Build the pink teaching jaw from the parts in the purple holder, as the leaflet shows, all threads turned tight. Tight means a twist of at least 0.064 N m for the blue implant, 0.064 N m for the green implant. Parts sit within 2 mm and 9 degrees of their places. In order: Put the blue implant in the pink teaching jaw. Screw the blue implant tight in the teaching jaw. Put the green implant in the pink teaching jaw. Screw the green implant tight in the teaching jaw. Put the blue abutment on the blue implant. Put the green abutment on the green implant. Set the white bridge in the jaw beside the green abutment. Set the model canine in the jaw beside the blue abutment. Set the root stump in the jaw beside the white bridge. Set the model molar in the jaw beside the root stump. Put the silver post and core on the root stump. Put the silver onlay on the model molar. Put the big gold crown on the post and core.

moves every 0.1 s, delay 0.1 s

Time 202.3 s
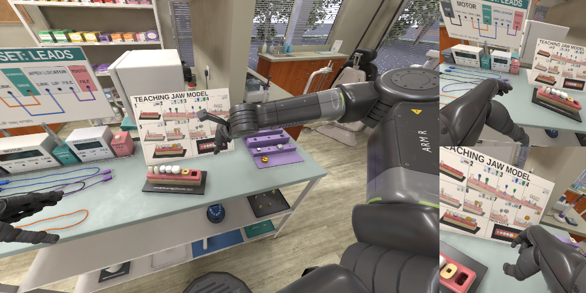C542 R500590356468595500498499600024t515520624i515573625m506544574r490540565l478538559e593528317 L408581285557571541558500419096t515512623i521394624m504394625r487393622l472396602e377549168 E479539

R555501537499496516500e547529464
R553500537500497511500e534520470
R551500538500497505500
R550499539500496500500
R548500540500496494500
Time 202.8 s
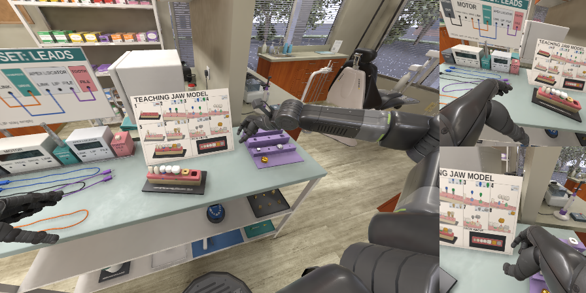C542 R525590373448585497492499600024t515520624i515573625m507543575r490540566l478538559e614540302 L408581285557571541558500419096t515512623i521394624m504394625r487393622l472396602e377549168 E479539

R547499541501496488500
R544498541502496483500
R543498541503496481500e483489517
R543499541503497480500
R543498542503497480500
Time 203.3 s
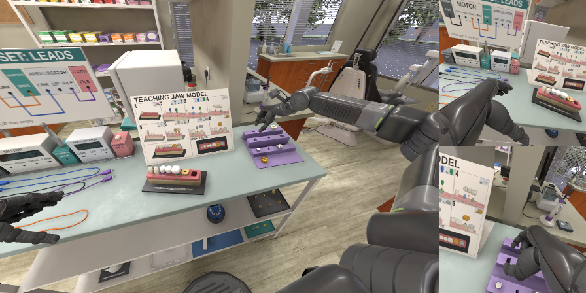C542 R549590393465594495485500599024t515520624i515573625m507543575r490540566l478538559e611539305 L408581285557571541558500419096t515512623i521394624m504394625r487393622l472396602e377549168 E479539

R542498541503497480500
R540500540503497481500
R535504534503497485500
R528510528503497490500
R520517519502498494500
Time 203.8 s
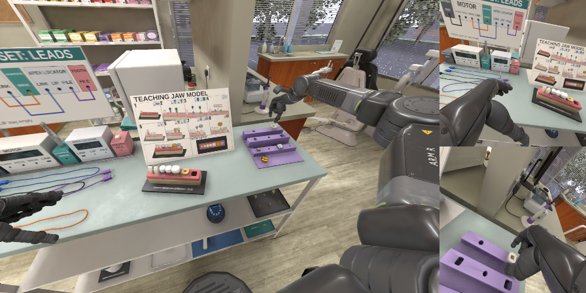C542 R570590412495600498480501598024t515520624i515573625m507543575r490540566l478538559e600537314 L408581285557571541558500419096t515512623i521394624m504394625r487393622l472396602e377549168 E479539

R514522513e490510509
R508524508e492511507
R504524504e495509505
R501519501
R500509500
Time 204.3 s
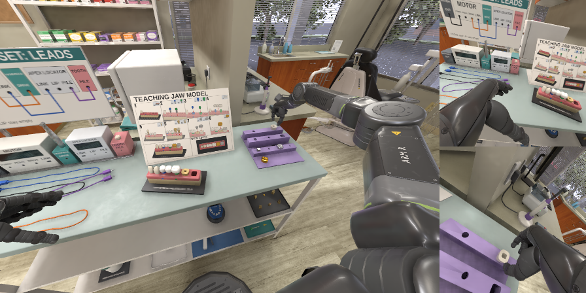C542 R577601418500600500478500598024t515520624i515573625m507543575r490540566l478538559e595543319 L408581285557571541558500419096t515512623i521394624m504394625r487393622l472396602e377549168 E479539

R500502499
hold
hold
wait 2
R499499500
R498499499
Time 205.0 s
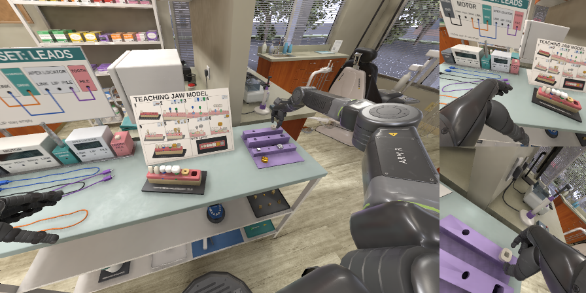C542 R577603418500600500478500598024t515520624i515573625m507543575r490540566l478538559e595543319 L408581285557571541558500419096t515512623i521394624m504394625r487393622l472396602e377549168 E479539

hold
hold
hold
R499504500
R499509501
R499512501
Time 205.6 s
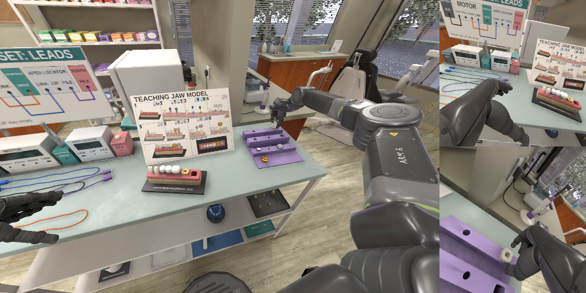C542 R576604418500600500478500598024t515520624i515573625m507543575r490540566l478538559e595543319 L408581285557571541558500419096t515512623i521394624m504394625r487393622l472396602e377549168 E479539

R499511500
R500507499
hold
R500500500
hold
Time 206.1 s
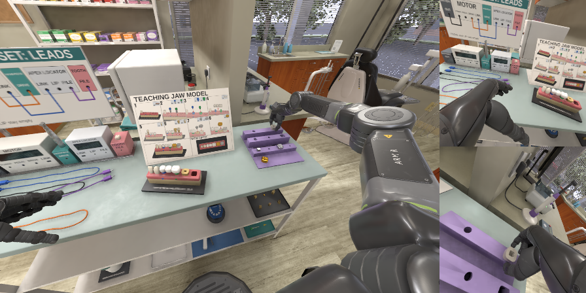C542 R576608418500600500478500598024t515520624i515573625m507543575r490540566l478538559e594546319 L408581285557571541558500419096t515512623i521394624m504394625r487393622l472396602e377549168 E479539

Rt500506500i500494500
Rt500511500i500489500
Rt500504499i500497499m500500499
Rt501509498i501492498m500500498r500500498l501501499
Rt500499500i500499500m500501500r499500500l500501500
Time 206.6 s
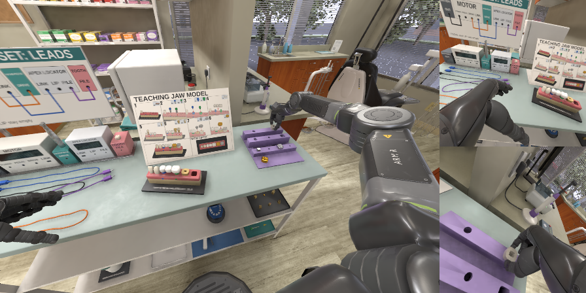C542 R576608418500600500478500598012t515528624i515566625m507543574r490540566l478538559e594546320 L408581285557571541558500419096t515512623i521394624m504394625r487393622l472396602e377549168 E479539

Rt501505499i501494499m499500500
Rt501509498i501489498m500500497r500500498l500500498
Rt502514496i502486496
Rl501501497
Rm500500497r500500497l501501498
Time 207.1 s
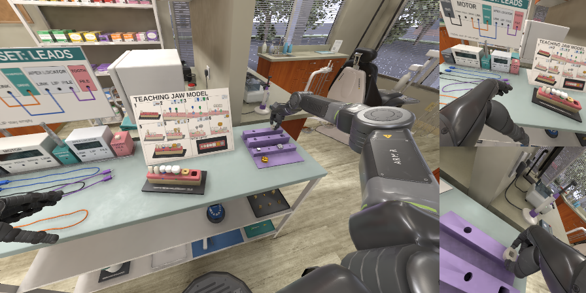C542 R576608418500600500478500598010t515529624i515563625m506543571r490540564l478539557e594546320 L408581285557571541558500419096t515512623i521394624m504394625r487393622l472396602e377549168 E479539

Rt501513497m500500497l501501498
Rm500500497r500500497l500500498
Rm500500497r500500497l500500498
R500497499
R500487499m500500497r500501497l500501498
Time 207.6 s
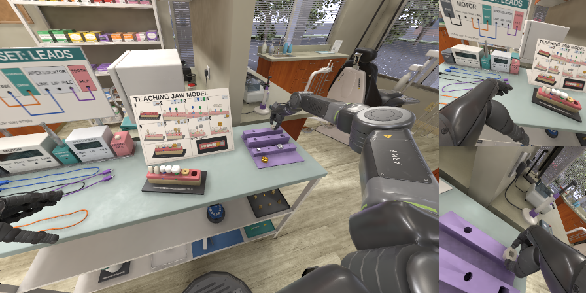C542 R576608418500600500478500598010t515529624i516563625m507544567r490540560l479540554e594546320 L408581285557571541558500419096t515512623i521394624m504394625r487393622l472396602e377549168 E479539

R500475500
R499462499
R496455497m500501498r500501498l500501498
R488452490500500501500e507476491
R479455483499501503500
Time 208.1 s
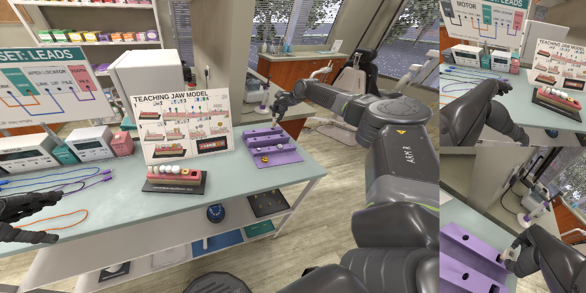C542 R575594418500600500479500598010t515529624i516564625m507544563r490542557l478542551e595541318 L408581285557571541558500419096t515512623i521394624m504394625r487393622l472396602e377549168 E479539

R470466474498503508500r499502499
R463480467497503513500
R458491463496503517500
R456497462496503518500e521502482
R455499462496504519500e519503483
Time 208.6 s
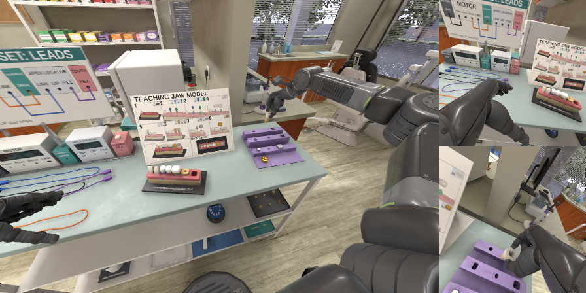C542 R558582404482598497483500599010t515529624i516563625m507545563r490543555l478542550e604534311 L408581285557571541558500419096t515512623i521394624m504394625r487393622l472396602e377549168 E479539

R456500462497504519500e518506484
R456500462497504519500e516506485
R455501462498503519500
R455501462498503514500
R454500462499503509500
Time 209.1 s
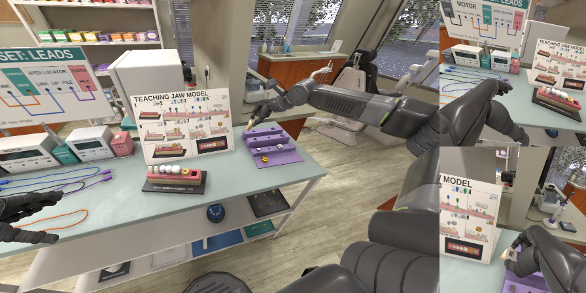C542 R536582385453588495489499599010t515529624i516563625m507545563r490543555l478542550e612537303 L408581285557571541558500419096t515512623i521394624m504394625r487393622l472396602e377549168 E479539

R453499462499504502500
R452499462500504496500e486484511
R451498461500503489500e474474519
R451498462500503485500e461466525
R451498463500504482500e447463529
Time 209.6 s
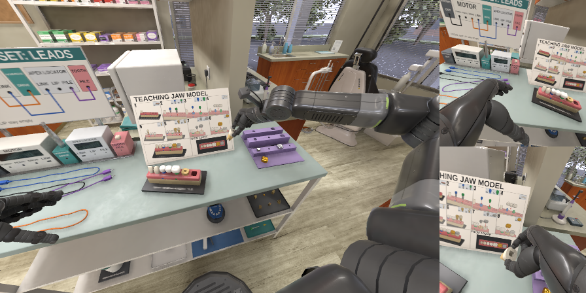C542 R513582366457590498495500600010t515529624i516563625m507545563r490543555l478542550e608532306 L408581285557571541558500419096t515512623i521394624m504394625r487393622l472396602e377549168 E479539

R450499463500504481500e436460528
R450499462500504481500e426460524
R450499462500504481500e419462518
R454500464500503483500e420470511
R458502467499503485500e425478505
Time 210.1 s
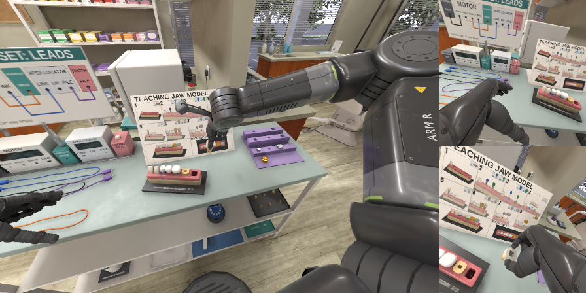C542 R491582348487599501502500600010t515529624i516563625m507545563r490543555l478542550e578514318 L408581285557571541558500419096t515512623i521394624m504394625r487393622l472396602e378549168 E479539

R467507474499502490500
R476513481499502494500
R486520487
R491524492
R496525496500500500500
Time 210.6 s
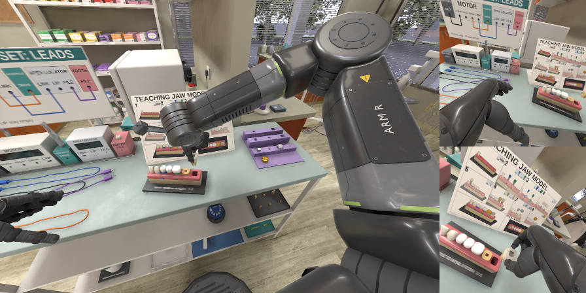C542 R478588337500600500505500600010t515529624i516563625m507545563r490543555l478542550e552509320 L408581285557571541558500419096t515512623i521394624m504394625r487393622l472396602e378549168 E479539

R498521499
R500513500
R501505500
hold
hold
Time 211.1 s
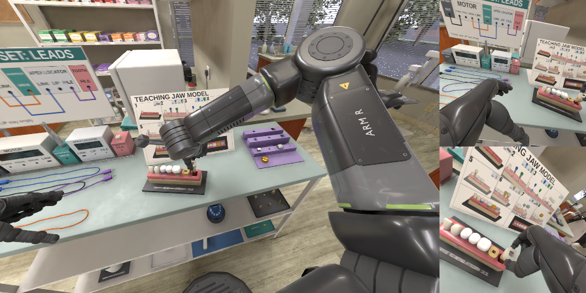C542 R477595337500600500505500600010t515529624i516563625m507545563r490543555l478542550e547513323 L408581285557571541558500419096t515512623i521394624m504394625r487393622l472396602e378549168 E479539

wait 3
R502499501
hold
R502500501
hold
hold
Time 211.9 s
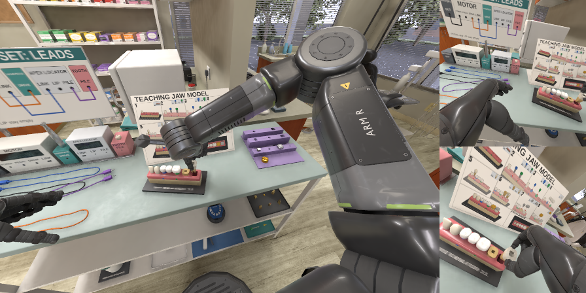C542 R478595337500600500505500600010t515529624i516563625m507545563r490543555l478542550e548513323 L408581285557571541558500419096t515512623i521394624m504394625r487393622l472396602e378549168 E479539

R502500500501501500500e497497498
R502502501501502500500e496497498
R502507500
R501512500
R501516500
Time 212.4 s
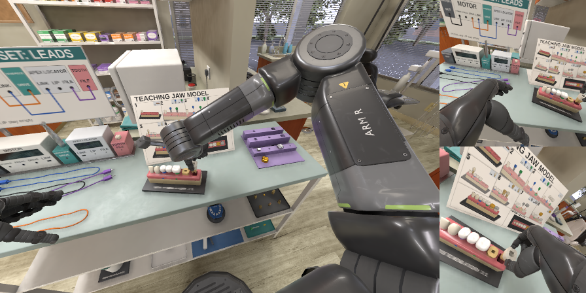C542 R478597337500600501507499600010t515529624i516563625m507545563r490543555l478542550e547513322 L408581285557571541558500419096t515512623i521394624m504394625r487393622l472396602e378549168 E479539

R501517501
R501516501
R501514500
R501508500
hold
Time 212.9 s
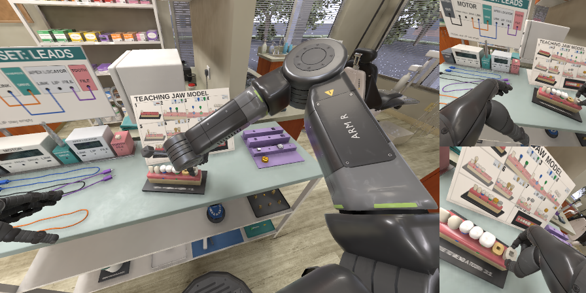C542 R478604337500600501507499600010t515529624i516563625m507545563r490543555l478542550e545517324 L408581285557571541558500419096t515512623i521394624m504394625r487393622l472396602e378549168 E479539

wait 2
Rt501507498i501494498
Rt500499500i500499500
Ri500501500
Rt500498500i500502500
Rt500498500i500502500
Rt500497500i500503500
Rt500497500
Ri500503500m500499505r500498504l500498504
Rt500498500m500498507l500499503
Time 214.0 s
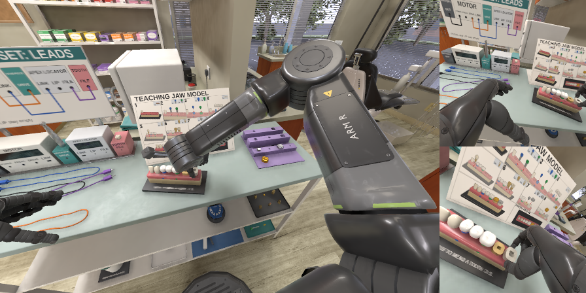C542 R478605337500600501507499600017t515524624i515568625m507545563r490543555l478542551e544518325 L408581285557571541558500419096t515512623i521394624m504394625r487393622l472396602e378549168 E479539

Ri499502500m500498508r500498507l501498506
R501493501m499500506l501499502
R501481501m499501505r500500502l501498504
R501472500m500500502r500500502l501499503e506482492
R501470500m500501502r500500502
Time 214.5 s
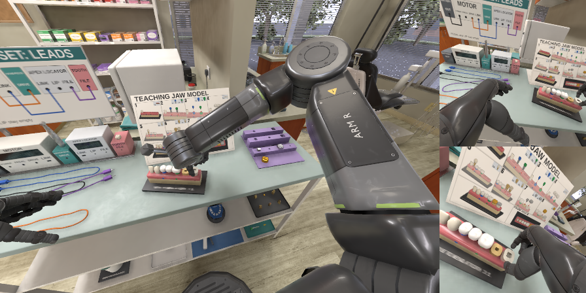C542 R478601337500600501507499600019t515523624i515571625m506543573r490541562l479539557e545517324 L408581285558571541558500419096t515512623i521394624m504394625r487393622l472396602e378549168 E479539

R501477500
R501488500r500500502l500500501
hold
hold
Rr500499501
Rt500496501i500505501
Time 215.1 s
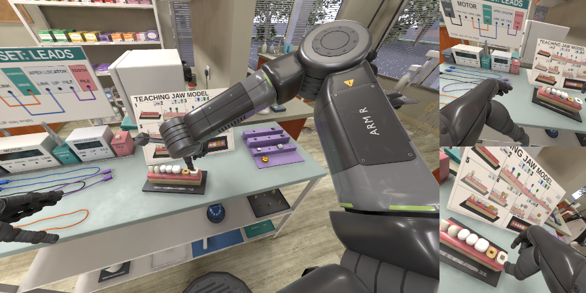C542 R478593337500600501507499600020t515523624i515571625m506543574r490541565l479539559e548511322 L408581285557571541558500419096t515512623i521394624m504394625r487393622l472396602e378549168 E479539

Rt500486502i500517502
Rt500474501i500526501
Rt501472499i501526498
Rt501477497i501519496
hold
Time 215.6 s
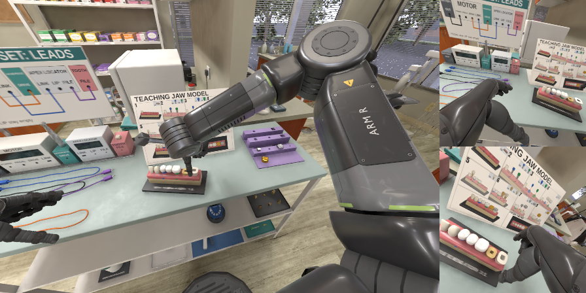C542 R478593337500600501507499600060t515496625i515599626m506544574r490540566l479539559e548512322 L408581285557571541558500419096t515512623i521394624m504394625r487393622l472396602e378549168 E479539

hold
hold
R507492504500499501500t500502500i500498500
R515486509500498503500t500508501i500493500
R527487515501497508500t499513501i499490500
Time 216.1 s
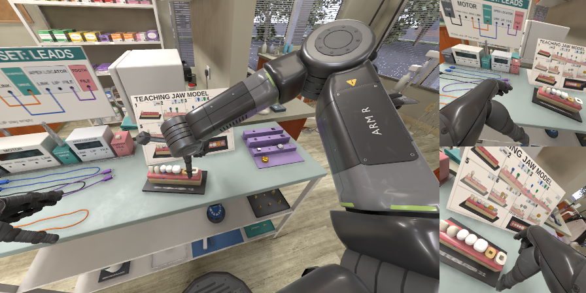C542 R479592338499600501506499600067t516489623i515598626m506544574r490540566l479539559e549511322 L408581285558571541558500419096t515512623i521394624m504394625r487393622l472396602e378549168 E479539

R537494520501496514500t500514499
R543499522500496518500t500513493i500492491e579519494
R543500522500496520500t500513486i501489484e581525487
R541501521500496520500t500511484i501489483
R539501520500496520500t501510488i501490489e576543476
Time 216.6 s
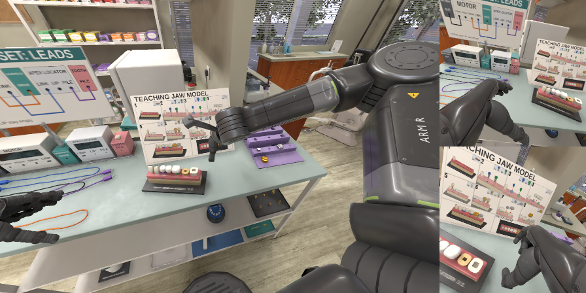C542 R495589347474597501500499600037t516511615i516581615m506544574r490540566l479539559e580517319 L408581285557571541558500419096t515512623i521394624m504394625r487393622l472396602e377549168 E479539

R541501522499496520500t501512494i501490496e572550469
R544501524499495518500t501510498i501490499e562544463
R548501528499495509500t500504500i500495500e547533465
R548500529500495499500i500497500e531521473
R543498527501495489500t500499500
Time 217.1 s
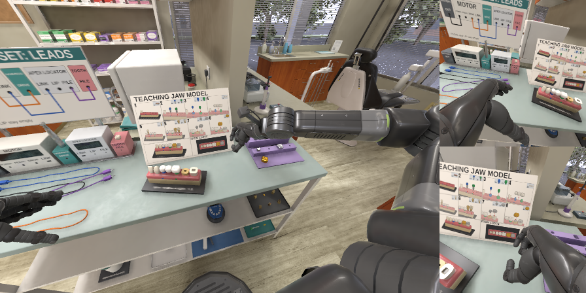C542 R515590358451587496492500600018t517524607i517569608m506544574r490540566l479539559e611536305 L408581285557571541558500419096t515512623i521394624m504394625r487393622l472396602e377549168 E479539

R537498524502495483500
R534498522502496480500t501503500
R532500521502496480500t500502499i500497499m500500499r500500499
R530503519502496481500t500502500i500499500m500500501r500501500
R527506517503497483500i500498500m500499500
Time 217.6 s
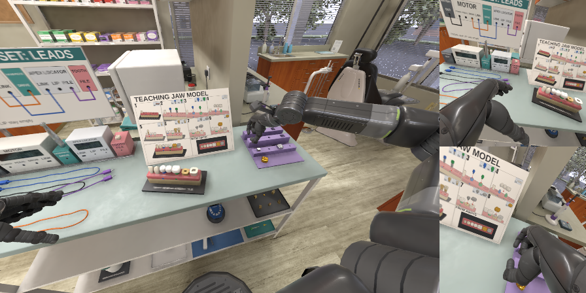C542 R534590370477597496485500599015t517525606i517567607m506544574r490540566l479539559e614538302 L408581285557571541558500419096t515512623i521394624m504394625r487393622l472396602e377549168 E479539

R523510514503498486500t500504499i500496499m500500498r500500498l500501499
R519512512502498489500t500501500i500501500m500501500r500499500l500501500
R517516511501498492500m500501501
R515520510501498494500r500500501
R513524508501498496500
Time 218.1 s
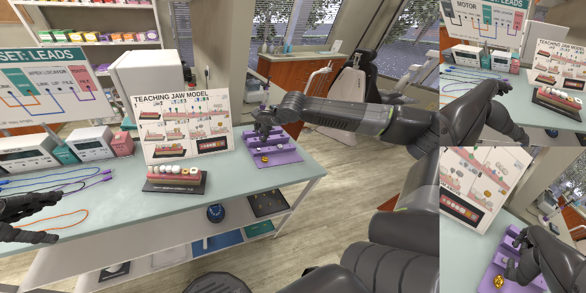C542 R545596376497600499480500598014t517527606i517567607m506544574r490540566l478540559e613538303 L408581285557571541558500419096t515512623i521394624m504394625r487393622l472396602e377549168 E479539

R510525506
R507527504
R505527503500500499500
R502526502
R500522501e500511503
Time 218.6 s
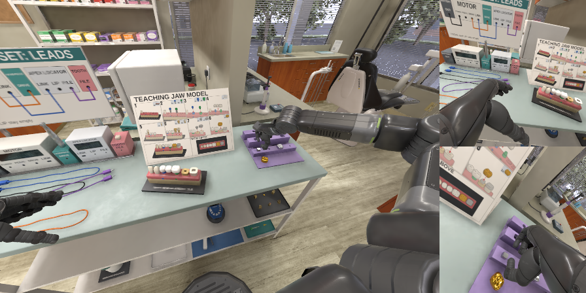C542 R549609378500600500479500598015t517527606i517567607m506544575r490540566l478540559e613541304 L408581285557571541558500419096t515512623i521394624m504394625r487393622l472396602e377549168 E479539

R500514500
hold
hold
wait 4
R499500501
hold
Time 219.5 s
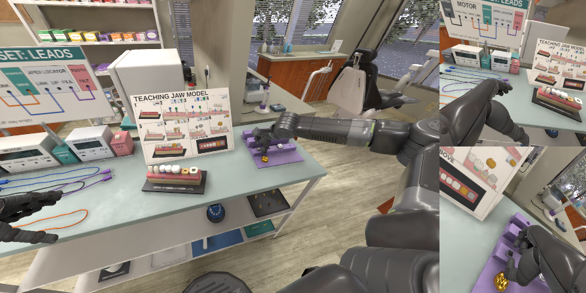C542 R549613378500600500479500598015t517527606i517567607m506544575r490540566l478540559e612544305 L408581285557571541558500419096t515512623i521394624m504394625r487393622l472396602e377549168 E479539

hold
R499499500
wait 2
R501504501
R501509501
R501512500
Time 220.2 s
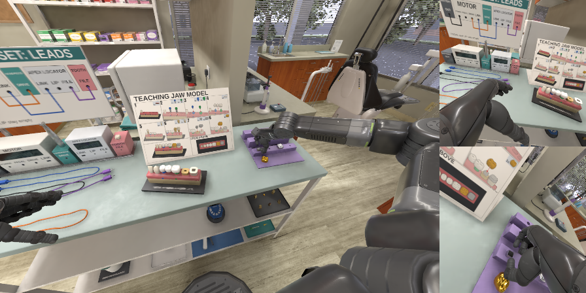C542 R549614378500600500479500598015t517527606i517567607m506544575r490540566l478540559e612544305 L408581285557571541558500419096t515512623i521394624m504394625r487393622l472396602e377549168 E479539

R500511500
hold
hold
R500501500i500500501
Rt501505500i501495501
Ri501490501
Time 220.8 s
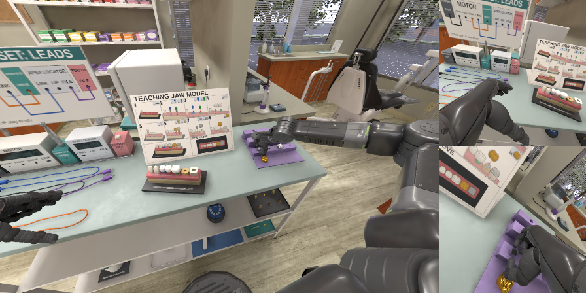C542 R549618378500600500479500598014t517527606i517567607m506544575r490540566l478540559e612545305 L408581285557571541558500419096t515512623i521394624m504394625r487393622l472396602e377549168 E479539

Ri500496501
Ri500495500
Rt500501500
R500501500t500501500
Rt500499500i500500501
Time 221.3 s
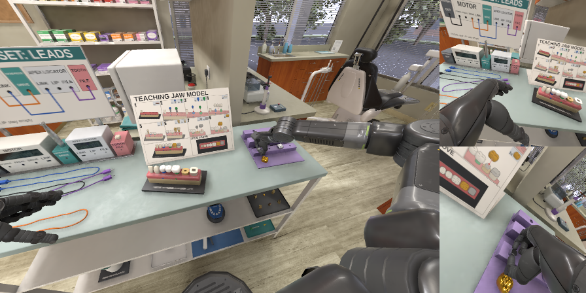C542 R549617379500600500479500598006t518532606i518560607m506544575r490540566l478540559e612545306 L408581285557571541558500419096t515512623i521394624m504394625r487393622l472396602e377549168 E479539

Rt500501499i500498499m500500499r500500499
Rt500504498i501496498m500500497r500500497l501500498
Rt500505497i501495497
Ri501495498m500500497r500500497l501500497
Rt501505498i501494498m500500497r500500497
